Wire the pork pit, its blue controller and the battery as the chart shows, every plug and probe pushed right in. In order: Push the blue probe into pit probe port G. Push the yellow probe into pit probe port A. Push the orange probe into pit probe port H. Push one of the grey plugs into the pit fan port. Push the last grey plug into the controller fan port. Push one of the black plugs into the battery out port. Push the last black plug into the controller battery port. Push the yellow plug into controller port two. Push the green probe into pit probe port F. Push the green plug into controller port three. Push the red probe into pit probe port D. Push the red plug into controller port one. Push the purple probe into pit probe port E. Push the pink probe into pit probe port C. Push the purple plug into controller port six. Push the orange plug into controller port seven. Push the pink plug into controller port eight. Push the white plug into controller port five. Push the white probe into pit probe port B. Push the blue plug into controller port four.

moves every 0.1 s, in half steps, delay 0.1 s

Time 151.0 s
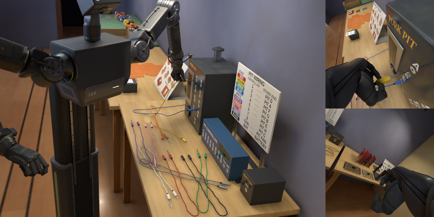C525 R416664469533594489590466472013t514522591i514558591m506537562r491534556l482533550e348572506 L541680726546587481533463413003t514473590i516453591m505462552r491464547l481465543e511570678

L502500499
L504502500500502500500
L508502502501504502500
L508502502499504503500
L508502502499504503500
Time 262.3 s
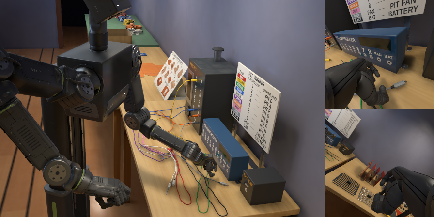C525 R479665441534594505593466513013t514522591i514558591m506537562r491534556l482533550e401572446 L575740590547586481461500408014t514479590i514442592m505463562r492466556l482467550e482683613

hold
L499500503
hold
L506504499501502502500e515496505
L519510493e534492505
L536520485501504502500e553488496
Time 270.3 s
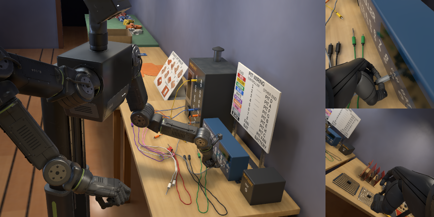C525 R479665441534594505593466513013t514522591i514558591m506537562r491534556l482533550e401572446 L581742605559571461517442420003t515472590i515452592m505462552r492464547l482465543e487681618

hold
Lt501491496i502510494
Lt501490495i502511493
L499498503507500500500t501487494i502513492
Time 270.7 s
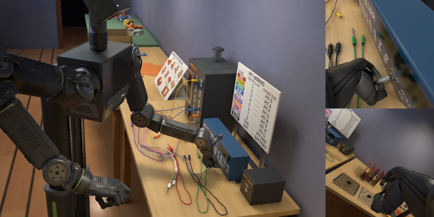C525 R479665441534594505593466513013t514522591i514558591m506537562r491534556l482533550e401572446 L581742605559571461517442420002t514472590i515452591m505462552r492464547l482465543e487681617

L502498503518500503500t502486493i503514491
L502498503515500502500t502484492i503515490
L502498503499500498500
L501498502481500495500
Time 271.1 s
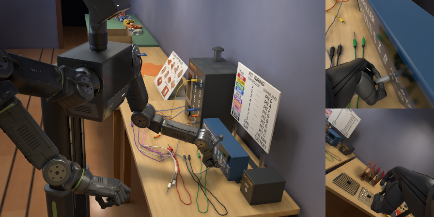C525 R479665441534594505593466513013t514522591i514558591m506537562r491534556l482533550e401572446 L582742605559573466517448417002t514471590i516452591m505462552r492464547l482465543e488681616

L501498502468500494500i503516490
hold
L501498502497500499500
L501498502513500502500
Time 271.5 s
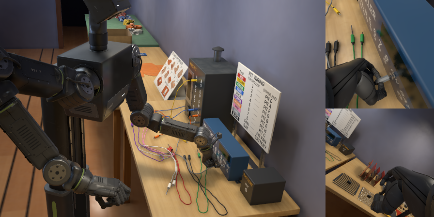C525 R478665441534594504593466513013t514522591i514558591m506537562r491534556l482533550e401572446 L582742605561567458516437424002t514471590i515452591m505462552r492464547l482465543e487681618

hold
hold
hold
hold
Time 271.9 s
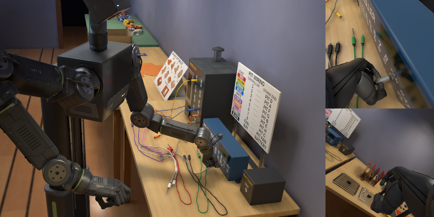C525 R479665441534594505593466513013t514522591i514558591m506537562r491534556l482533550e401572446 L582742605560570462517442420002t514471590i515452591m505462552r492464547l482465543e487681617

L502500503497500499500
L504500502485500498500
L507500503471500494500
L507500503459500490500
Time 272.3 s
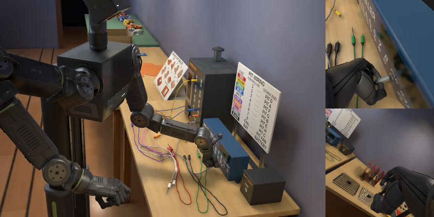C525 R478665441534594505593466513013t514522591i514558591m506537562r491534556l482533550e401572446 L582742605561567457516437424002t514471590i515452591m505462552r492464547l482465543e487681618

L507498503459500490500
L506498506482500494500
L507498503510502501500
L508498502533502508500
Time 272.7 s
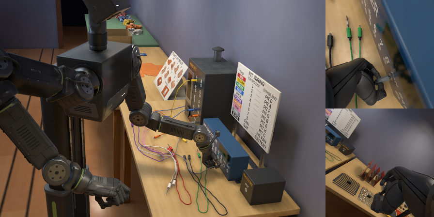C525 R478665441534594504593466513013t514522591i514558591m506537562r491534556l482533550e401572446 L582742605563559449514427433001t513471590i515452591m505462552r492464547l482465543e486681620

L507498500544500511500
L507498500548500510500
L508498502548500510500
L510498501548500510500
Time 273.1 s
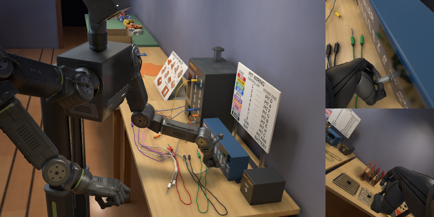C525 R478665441534594505593466513013t514522591i514558591m506537562r491534556l482533550e401572446 L583742605559573466518447417001t513471590i515452591m505462552r492464547l482465543e489681615

L510498501543500509500
L508498502518500503500
L508498502492500498500
L508498502482500494500
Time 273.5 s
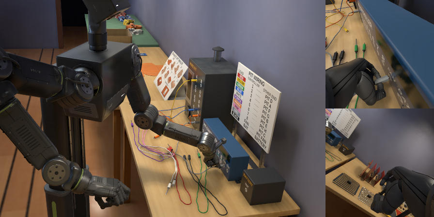C525 R478665441534594505593466513013t514522591i514558591m506537562r491534556l482533550e401572446 L583742606556579477519460410001t513471590i515452591m505462552r492464547l482465543e492681612

hold
hold
L507498500497502499500
hold
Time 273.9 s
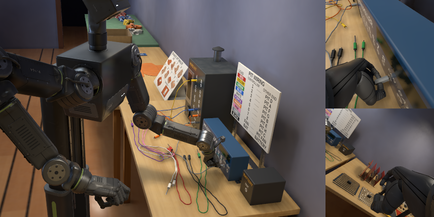C525 R478665441534594504593466513013t514522591i514558591m506537562r491534556l482533550e401572446 L583742606558577472519454413001t512471590i515452591m505462552r492464547l482465543e491681613

Lt505485493
hold
L508500502492500498500
L508500502478500495500
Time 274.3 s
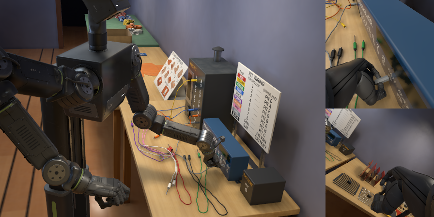C525 R478665441534594505593466513013t514522591i514558591m506537562r491534556l482533550e401572446 L583742606558576471518453413001t513471590i515452591m505462552r492464547l482465543e490681613

L508500502464500491500
L508500502456502489500
L508498502452502490500
L509500504451502488500
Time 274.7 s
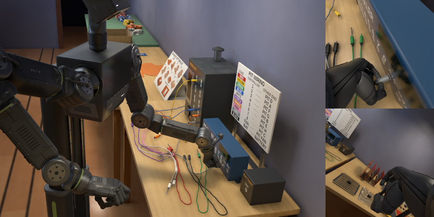C525 R478665441534594505593466513013t514522591i514558591m506537562r491534556l482533550e401572446 L583742605561566456516435425001t513471590i515452591m505462552r492464547l482465543e487681616

L509500504467500492500
L509500504496500498500
L508500502524500504500
L507502500540502508500
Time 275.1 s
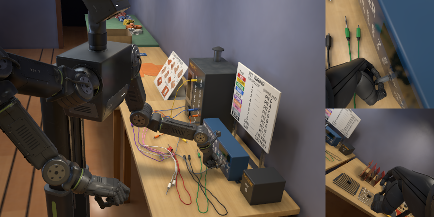C525 R478665441534594504593466513013t514522591i514558591m506537562r491534556l482533550e401572446 L583742605563560451514429431001t514471590i515452591m505462552r492464547l482465543e487681617

L507500500547500511500
L508500502547500511500
L508498502548500510500
L508496502548500510500
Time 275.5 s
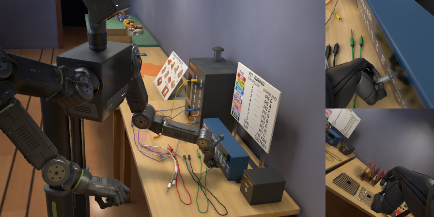C525 R478665441534594505593466513013t514522591i514558591m506537562r491534556l482533550e401572446 L583742605558575468518450415001t514471590i515452591m505462552r492464547l482465543e490681613

L508496502541500510500
hold
hold
hold
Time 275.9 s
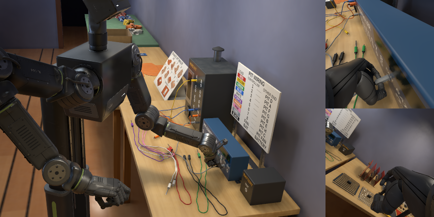C525 R478665441534594505593466513013t514522591i514558591m506537562r491534556l482533550e401572446 L584742606555581482520466408002t514471590i515452591m505462552r492464547l482465543e494680610

hold
L505500501499500498500
L505500501486500497500
L507502503470500493500
L508502505459502490500
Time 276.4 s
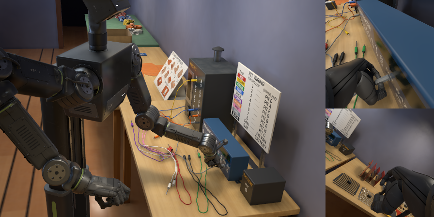C525 R478665441534594505593466513013t514522591i514558591m506537562r491534556l482533550e401572446 L584742606556580480520463409002t514471590i515452591m505462552r492464547l482465543e492681610

L508502505453502489500
L507500503452502490500
L508500502454500490500t504484491i503514491
L508500502465500493500
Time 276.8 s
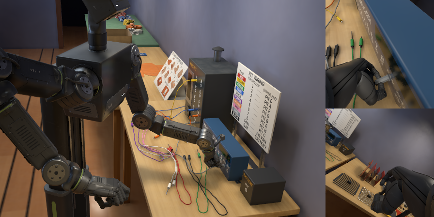C525 R478665441534594505593466513013t514522591i514558591m506537562r491534556l482533550e401572446 L584742605560569460517440421002t514472590i516453591m505462552r492464547l482465543e489681614

hold
hold
hold
hold
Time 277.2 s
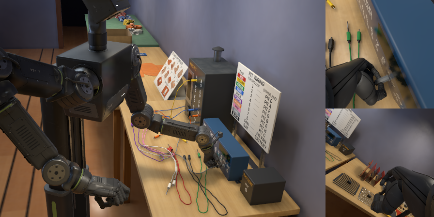C525 R478665441534594505593466513013t514522591i514558591m506537562r491534556l482533550e401572446 L584742605562563453515432429002t514472590i516452590m505462552r492464547l482465543e488682615

L504500502t503488494i502511494
Lt501496498i501504498
Lt500501500i499500500
Lt500501500i499499500
L500500500t500501500i499498500
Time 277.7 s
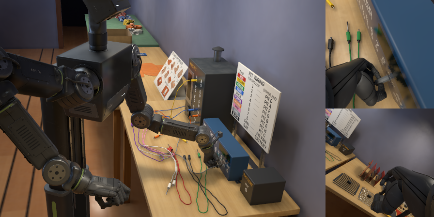C525 R478665441534594504593466513013t514522591i514558591m506537562r491534556l482533550e401572446 L584742605562563453515431429005t513474590i515451591m505462552r492464547l482465543e488682615

L496500500t501502500i500498500
Lt500504500i499497500
Li500497500
Lt500501500i499497500m500501504r500501503l500501503
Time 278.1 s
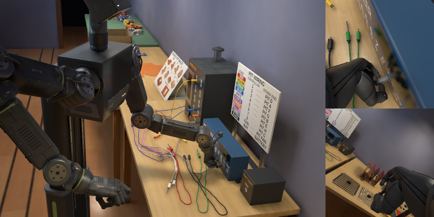C525 R479665441534594505593466513013t514522591i514558591m506537562r491534556l482533550e401572446 L584742605562563453515431429010t513477590i515448591m505462552r492464547l482465543e487682615

Lt501499500i500497500m500502506
Lt501499500i500498501m500501507r500502506l501502505
Lm500500505r500501503l500500503
R494498501502502499500 L495492503502504499500m500500504l500500502
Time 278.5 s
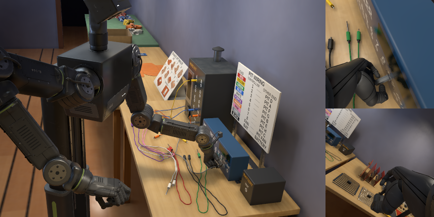C525 R479665441534594505593466513013t514522591i514558591m506537562r491534556l482533550e401572446 L584742605562563453515431429010t514476590i515445592m505464559r492466552l482467547e487682615

R487494498504506495500 L489478509503510498500m500500502r500500502l500500501
R471494494510514489500 L478456518505522497500m500500502
R449498489516524483500 L466432528510536497500l500500501
R427512484521532480500 L454412532515550493500r500500502
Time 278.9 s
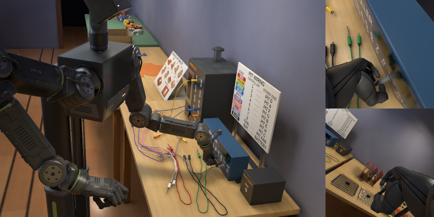C525 R475664440539592507592461505013t514522591i514558591m506537562r491534556l482533550e399572448 L581736607558564449507434426010t514476590i515445592m505464562r492466554l482466549e483682620

R413532480525538480500 L449400531517560490500e448476604
R412550479529540482500 L448396527517564490500l501501501e453464611
R420566481533540485500 L450400521519566489500
R435568486530534489500 L454406516518568487500t500502500i499498500
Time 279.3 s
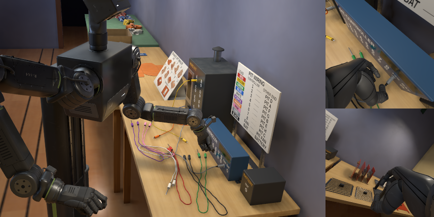C525 R462670436551586511585452479013t514522591i514558591m506537562r491534556l482533550e394577448 L572720612542567439478442422010t514476590i515445592m505464562r492466555l482467550e475677637

R454558490524526493500 L459412513518568487500
R473540493515516498500 L464416510515568486500t500502500
L467420508515568486500
R494508501503504501500 L471424506512568486500
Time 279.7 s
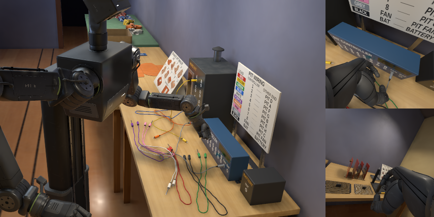C525 R456678435555582514580453463013t514522591i514558591m506537562r491534556l482533550e395584444 L565706613523571433445453431013t514479590i514443592m505464562r492466555l482467550e471668652

L475428506512568486500
L479430504513568483500
L480432503512568481500
L480434503513566478500
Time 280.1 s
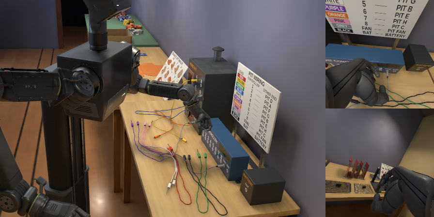C525 R456679435555582514580453463013t514522591i514558591m506537562r491534556l482533550e395584444 L561695614504575434419464454013t514479590i514443592m505464562r492466555l482467550e471656664

L479436504513564478500
L477438505513562476500
L475440508512562474500
L474442511513560471500
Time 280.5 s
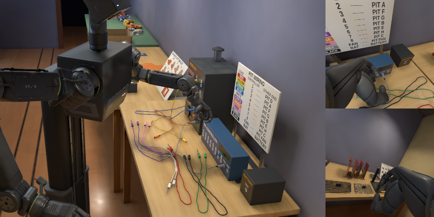C525 R456679435555582514580453463013t514522591i514558591m506537562r491534556l482533550e395584444 L557684615492580441404478484013t514479590i514443592m505464562r492466555l482467550e470646671

L472444515515560467500
L468444517518556464500
L467446522518554461500
L464448526519552458500
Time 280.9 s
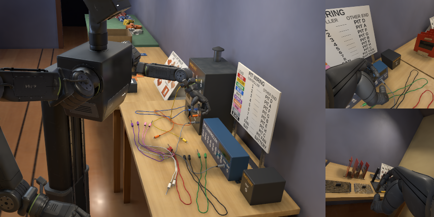C525 R456679435555582514580453463013t514522591i514558591m506537562r491534556l482533550e395584444 L552675618491587452401498515013t514479590i514443592m505464562r492466555l482467550e464641673

L463450532520548455500
L461454536521546454500
L459458541523542453500e432534469
L456468543525540452500e429540461
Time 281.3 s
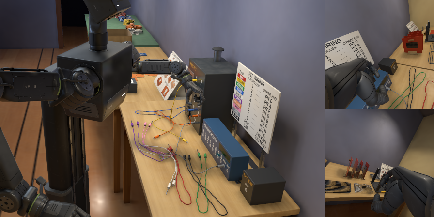C525 R456679435555582514580453463013t514522591i514558591m506537562r491534556l482533550e395584444 L546667623503593464411519542013t514479590i514443592m505464562r492466555l482467550e454643671

L454478547526536451500
L457488540523530458500
L464496533520522467500
L477500523514514480500
